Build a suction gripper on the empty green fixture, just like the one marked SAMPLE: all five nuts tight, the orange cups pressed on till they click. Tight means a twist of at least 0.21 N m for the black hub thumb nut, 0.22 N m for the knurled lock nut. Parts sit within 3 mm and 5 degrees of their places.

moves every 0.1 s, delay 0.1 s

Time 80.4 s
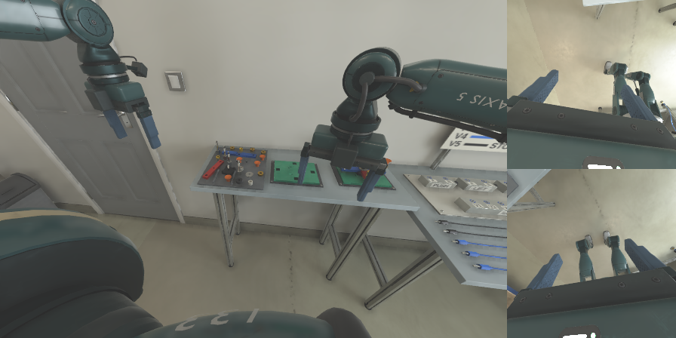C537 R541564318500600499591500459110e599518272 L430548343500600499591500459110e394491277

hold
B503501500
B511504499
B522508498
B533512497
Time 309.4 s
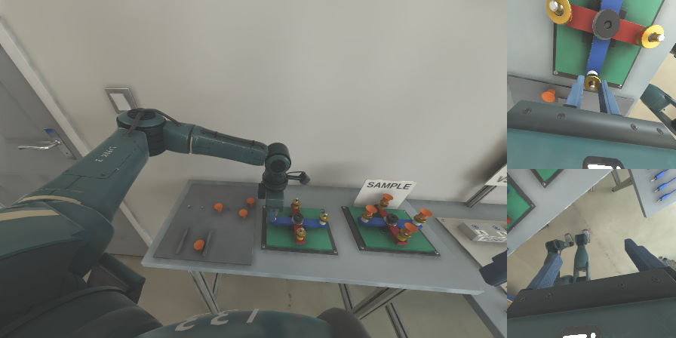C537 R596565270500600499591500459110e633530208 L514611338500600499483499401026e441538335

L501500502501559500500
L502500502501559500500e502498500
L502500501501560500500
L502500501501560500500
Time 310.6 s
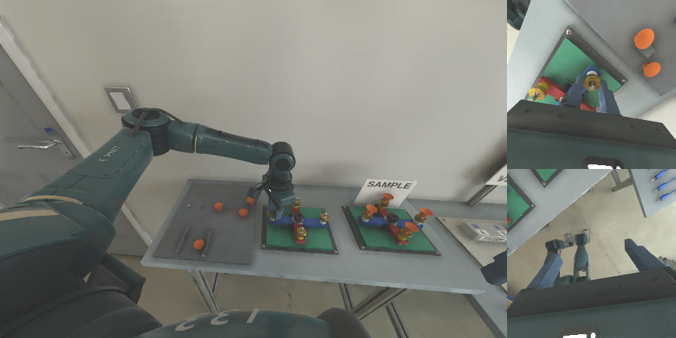C537 R596564270500600499591500459110e633530209 L517610338500600499468501595034e444537336

L500500500500445500500e500499500
L500500500500441500500
L500500500500440500500
L499500500500441500500e499499500
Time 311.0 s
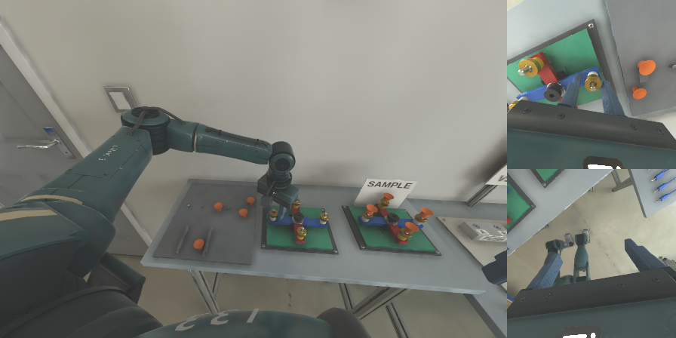C537 R596564270500600499591500459110e633530209 L517610338500600499415500552036e444538335

L499500500500441500500
L499500499500440500500e501499500
L498501499500442500500
L498500500500441500500e501499500
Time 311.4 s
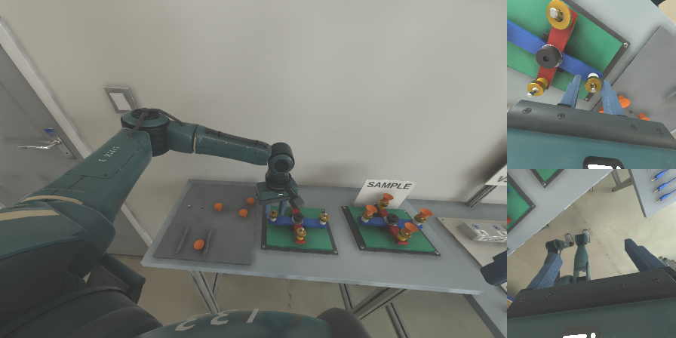C537 R596565270500600499591500459110e633530209 L516611338500600499406500466036e443538335

Re500502500 L499500500500441500500
L499500500500441500500e502499500
L499500500499441500500
L500499500500440500500e502498500
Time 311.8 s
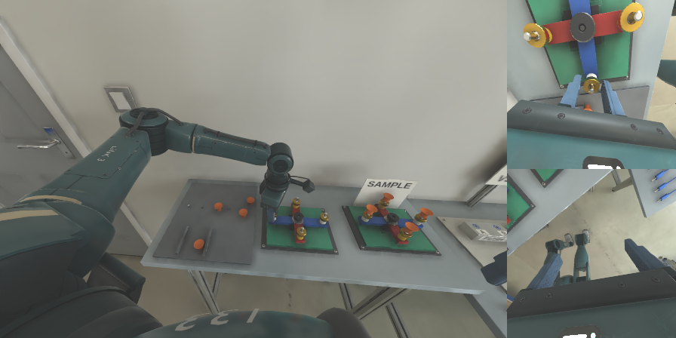C537 R596564270499600499591500459110e633530208 L515611338500600499467499405036e443538335

L499501500500440500500
L500500500500442500500e501499500
L500500500499441500500
L501499500500441500500e502499500
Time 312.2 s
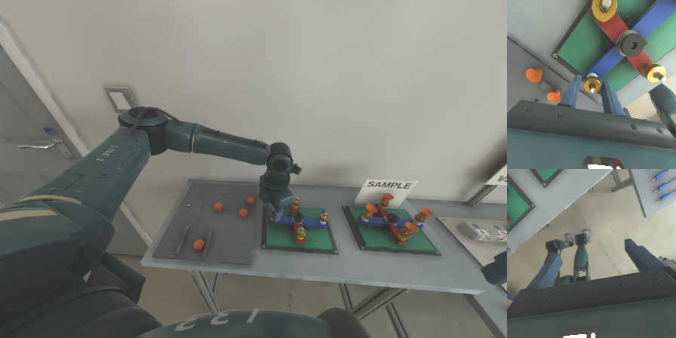C537 R596564270500600499591500459110e633530209 L515611338500600499563500422036e443538335

L500500500500441500500
L500500500500442500500e500499500
L499500500500441500500
L500500500500442500500e501498500
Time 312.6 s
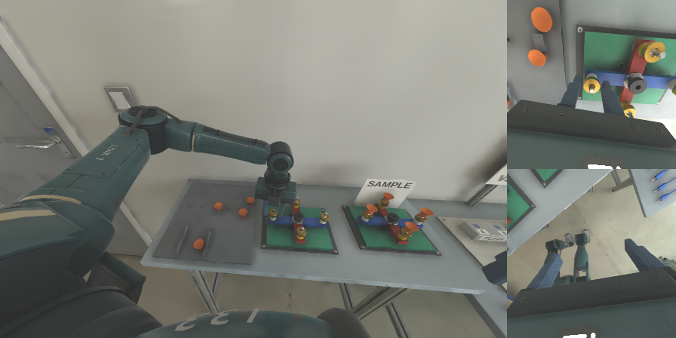C537 R596564270500600499591500459110e633530209 L515610338500600499600500501036e443537335

L500501500500441500500
L500500500500441500500e501499500
L500500500500441500500
L500500500500450500464e501499500
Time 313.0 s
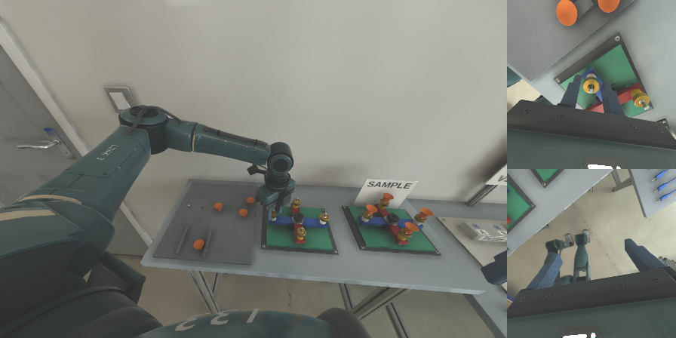C537 R596564270500600499591500459110e633530209 L515610338499600499562501579036e443537335

L500500499500490500500
L500500500500535499500
L500500500500556499500e500501500
L500500500500559500500
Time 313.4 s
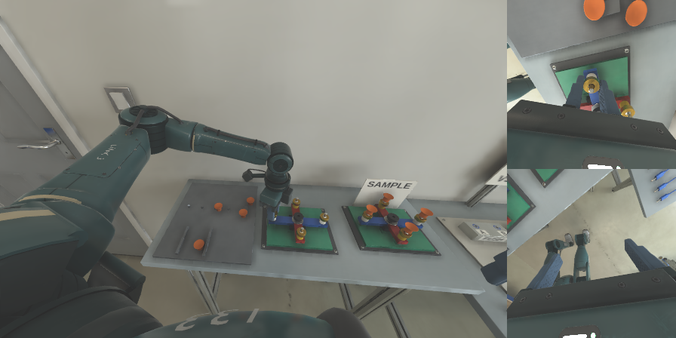C537 R596564270500600499591500459110e633530209 L515610338500600499566501575026e443537335

L500500500500559500500
L500500500500559500500e502500500
L499500500500560500500
L499500500500560500500
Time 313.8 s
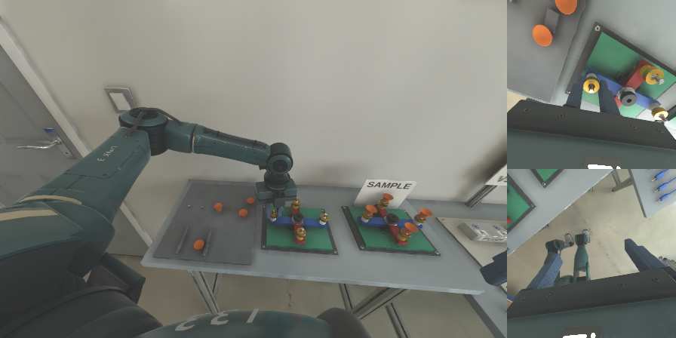C537 R596564270500600499591500459110e633530209 L516611338500600499600500495025e443537335

L499500500500559500500e502500500
L499500500500559501500
L499500500500560501500
L499500500500559500500e502499500
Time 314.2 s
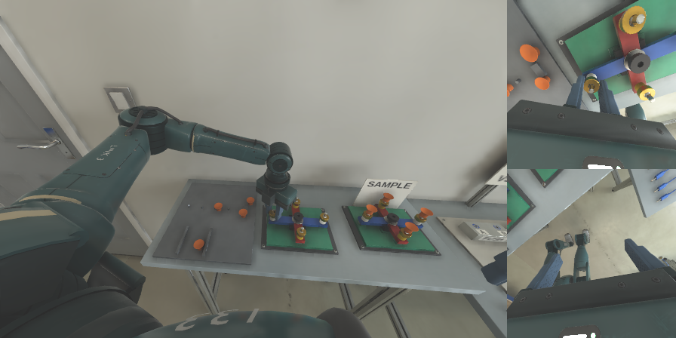C537 R596564270500600499591500459110e633530209 L516610338500600499567499426025e443537335

L499500500501558500500
L499500500501559500500
L499500501500559500500e502500500
L499500501500560501500
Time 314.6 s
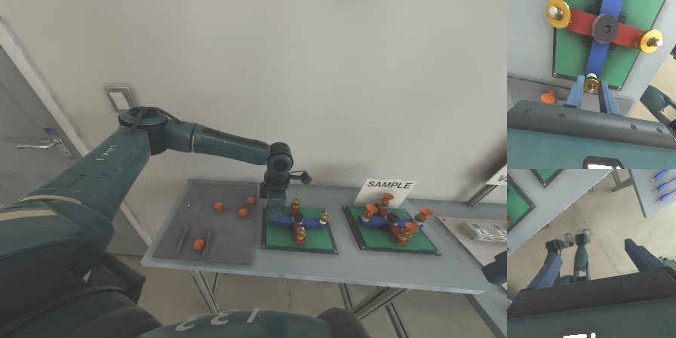C537 R596564270499600499591500459110e633530209 L516610338500600499473499404025e442537335

L499500501501560500500
L500500501500559500500e500499500
L500500501500559500500
L500500500501559500500
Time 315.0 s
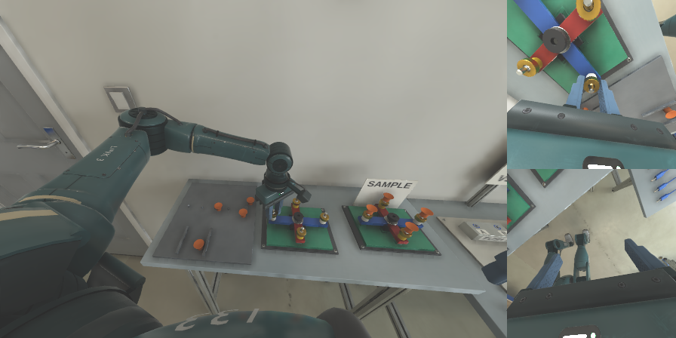C537 R596564270500600499591500459110e633530209 L516610338500600499413499451025e443538335

L499500500501559500500e501500500
L499500501500559500500
L500500501500559500500e502499500
L500500500500559500500
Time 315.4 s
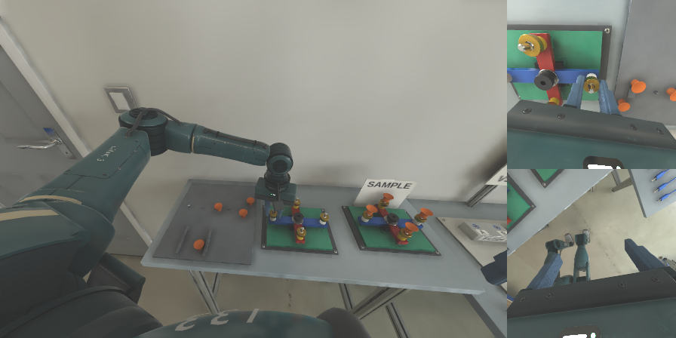C537 R596564270499600499591500459110e633530209 L515611338500600499412501548025e442538335

L499500500500559500500
L499500500500554500500e502500500
L499500500501534501500
L500500500501513501500
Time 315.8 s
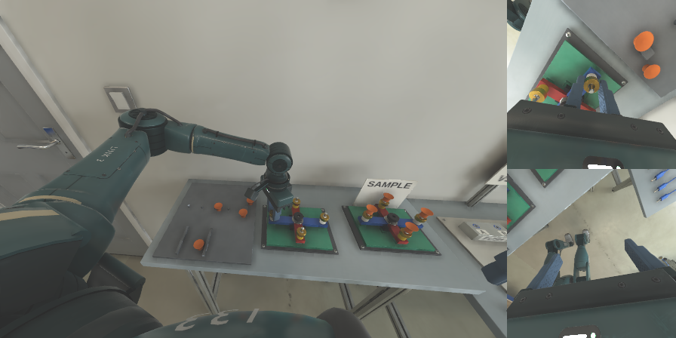C537 R596564270500600499591500459110e633530209 L516610338500600499475501597025e442538335

hold
hold
L499500501500475500510
L499500501500450500500e501500500
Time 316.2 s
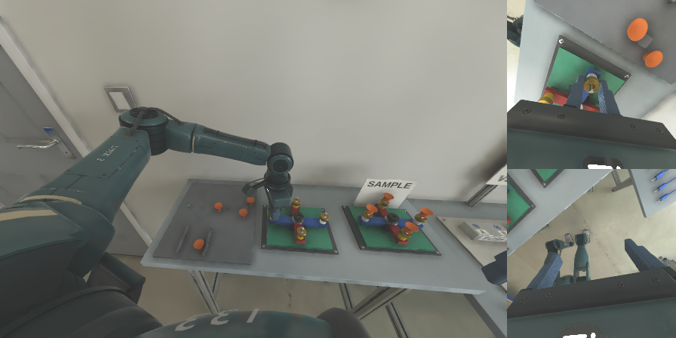C537 R596564270500600499591500459110e633530209 L516610338500600499480501598025e443538335

L500500500500441500500
L501500500500441500500e501498500
L500500500500441500500
L500500500500441500500
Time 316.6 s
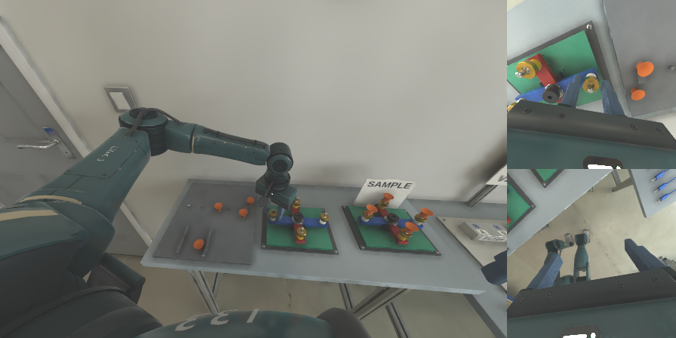C537 R596564270500600499591500459110e633530209 L515610338500600500409500542035e443537335

L500500499500441500500e500499500
L500500500500441500500
L500500500500441500500e501498500
L500500500500442500500
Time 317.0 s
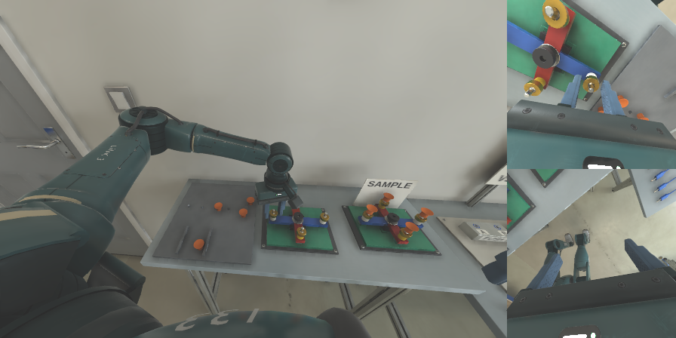C537 R596564270500600499591500459110e633530209 L515610338500600500410500456035e443537335

L500500500500441500500
L500500500499440500500e501500500
L500500500500441500500
L500500500500442500500e501498500
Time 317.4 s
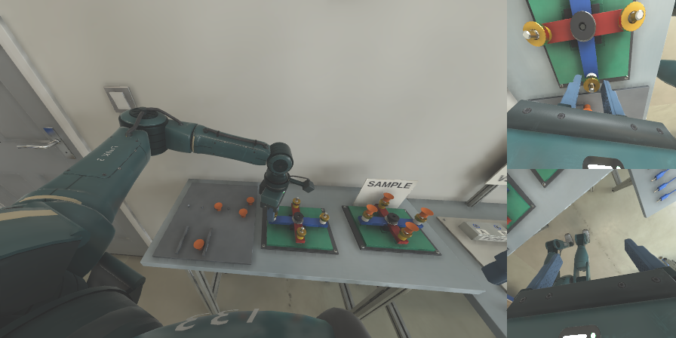C537 R596564270500600499591500459110e633530209 L515610338500600499468499405035e443537335

L500500499500441500500
L500500500500441500500
L500501500500441500500e501500500
L500500501500440500500
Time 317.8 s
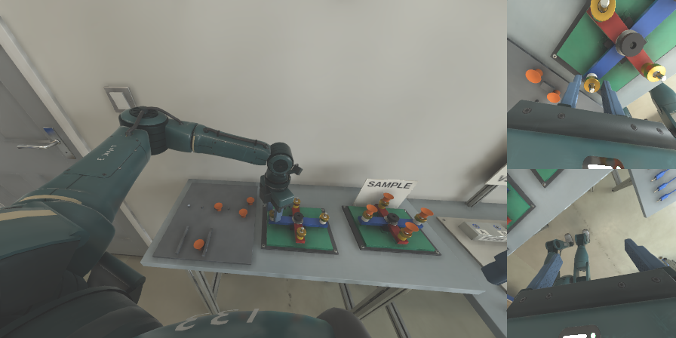C537 R596564270500600499591500459110e633530209 L515611338500600499553500415035e443538335

L500499500500441500500e501498500
L500500499500441500500
L500500500500441500500e501499500
L500501500500441500500
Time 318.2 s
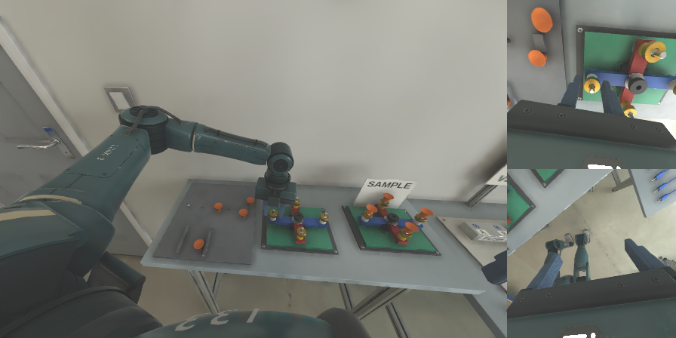C537 R596564270500600499591500459110e633530209 L516611338499600499600501500035e443537335

L500500500500441499500e498499500
L500500500500449499465
L500500500500490500500
L500500500500535500500e502500500
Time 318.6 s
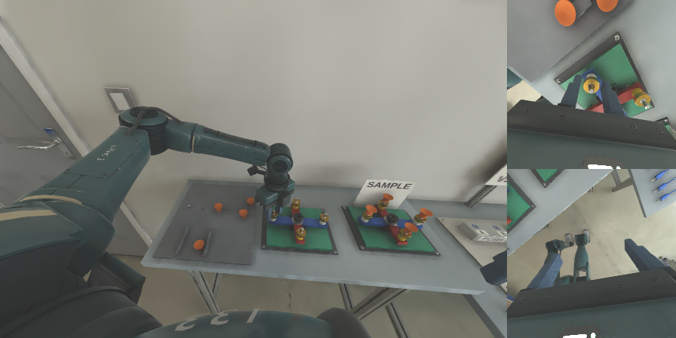C537 R596565270500600499591500459110e633530209 L515611338500600499573501569028e443538335

L500500500500555500500
L500500500500559500500
L500500500500559500500e501500500
L499500500500560500500
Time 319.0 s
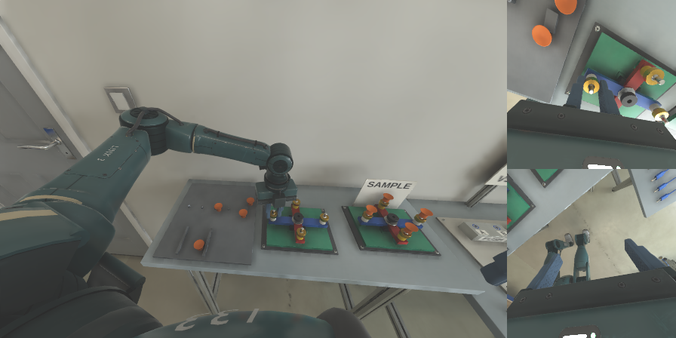C537 R596564270500600499591500459110e633530209 L516611338500600499600500495025e443538335

L499500500500559500500
L499500500500559500500e502499500
L499500500500560501500
L499500500500560501500
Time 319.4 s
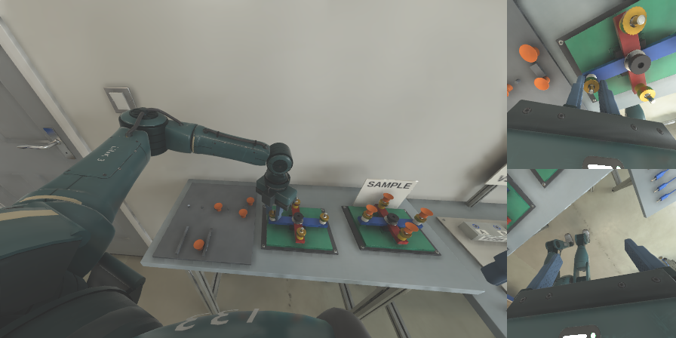C537 R596564270500600499591500459110e633530209 L516611338500600499567499426025e443538335

L499500500500559500500e501500500
L498500500500559500500
L498500500501560500500
L499500501501559501500e502498500
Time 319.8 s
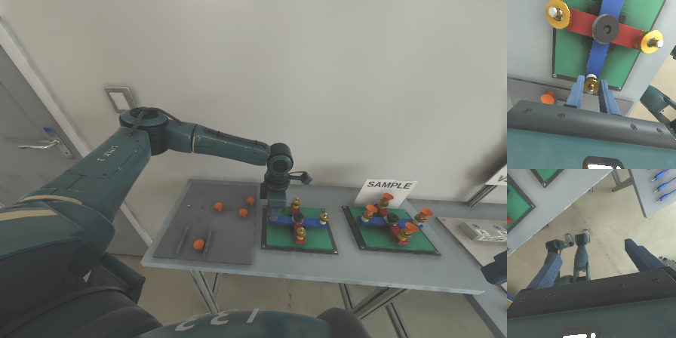C537 R596564270500600499591500459110e633530209 L516611338500600499484499401025e443538335

L499500501500559501500
L499500501500560501500
L499500501501559500500e500500500
L499500501501559500500
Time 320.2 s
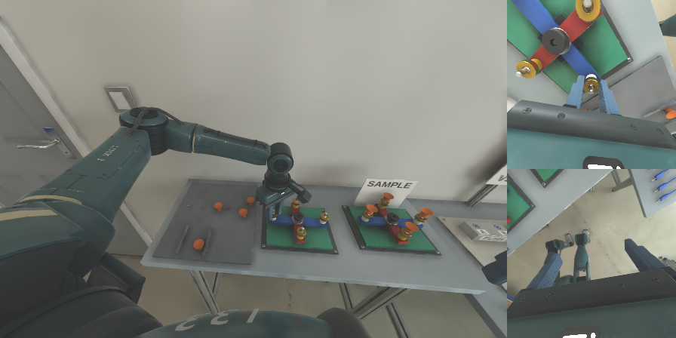C537 R596564270500600499591500459110e633530209 L516611338500600499408499462025e443538335

L499500501501559500500
L499500502500558500500e501499500
L499500502500558500500
L500500501501560500500
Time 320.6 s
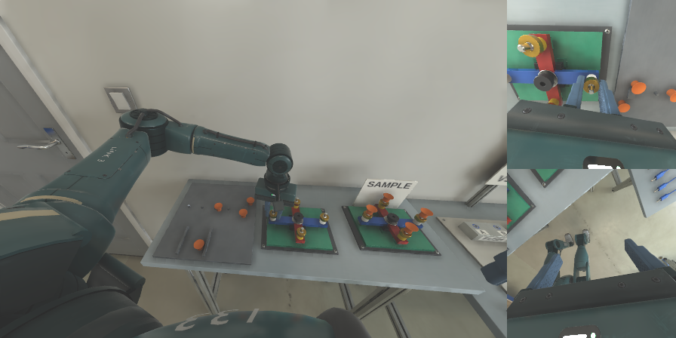C537 R596564270500600499591500459110e633530209 L516611338500600499407501537025e443538335

L500500501501559500500e502499500
L500500501501555500500
L500500501501534500500
L500500501500512500500
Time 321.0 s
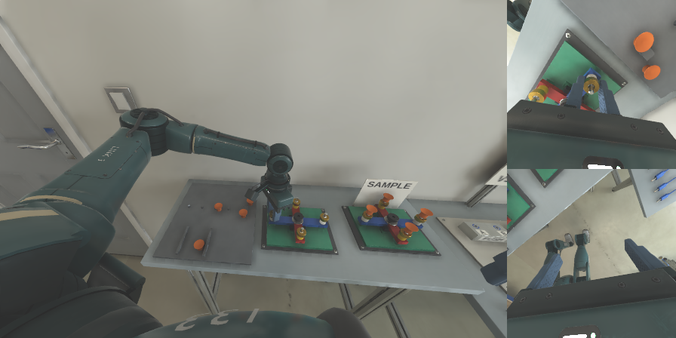C537 R596564270500600499591500459110e633530209 L515611338500600499469501595025e443538335

hold
hold
L500500501501475500511
L500500501501450500500e501498500
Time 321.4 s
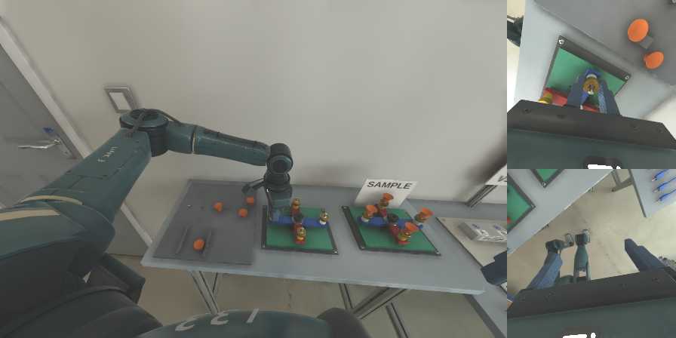C537 R596564270500600499591500459110e633530209 L515611338500600499475501597027e442539335

L500500499500441500500
L500500499500441500500e502499500
L500500500500441500500
L500500500500441500500e502499500
